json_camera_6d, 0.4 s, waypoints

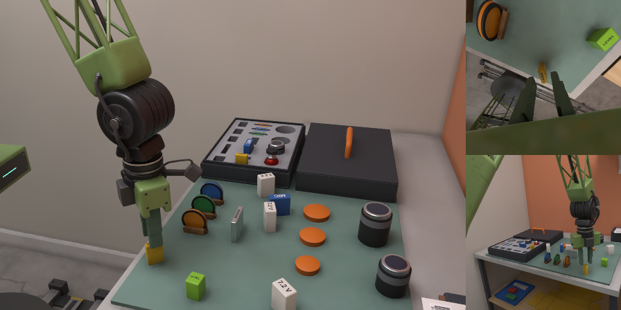R -141 151 723, 1 90 44, 46 39 -80, 28. Base. Camera 1332, -1 -90 -44
{"arm": {"position": [-0.141, 0.151, 0.723], "rotation": [0.888, -0.214, 0.408, 0.460, 0.388, -0.799], "gripper": 0.028}, "base": [0.000, 0.000, 0.000]}

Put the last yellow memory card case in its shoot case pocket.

{"arm": {"position": [-0.140, 0.176, 0.737], "rotation": [0.884, -0.217, 0.414, 0.468, 0.386, -0.795], "gripper": 0.028}, "base": [0.000, 0.000, 0.000]}
